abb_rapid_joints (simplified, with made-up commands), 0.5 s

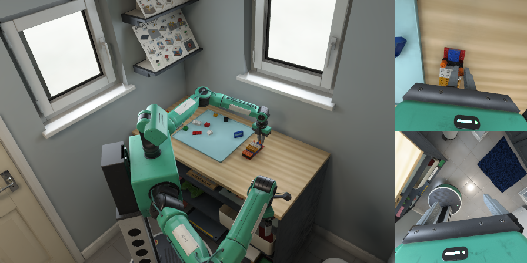R joints 133 71 -115 120 -70 98 -132, 447 -366 271, 0 0 -100, 0 -100 0, 110. L joints 98 40 -112 73 101 -76 65, 710 328 72, -1 0 -100, 58 -82 0, 14. Torso joints 611. Base. Camera 123 -1094 1374, 11 78 -62, 98 -20 -8
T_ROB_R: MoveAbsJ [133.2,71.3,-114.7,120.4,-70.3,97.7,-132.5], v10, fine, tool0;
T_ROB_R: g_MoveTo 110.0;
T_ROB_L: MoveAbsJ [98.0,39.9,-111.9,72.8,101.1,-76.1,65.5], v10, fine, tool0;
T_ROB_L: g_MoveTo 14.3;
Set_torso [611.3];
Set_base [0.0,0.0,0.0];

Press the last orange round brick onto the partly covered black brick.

T_ROB_L: MoveAbsJ [97.2,39.8,-111.8,72.2,100.9,-75.6,65.2], v10, fine, tool0;
T_ROB_L: g_MoveTo 0.3;
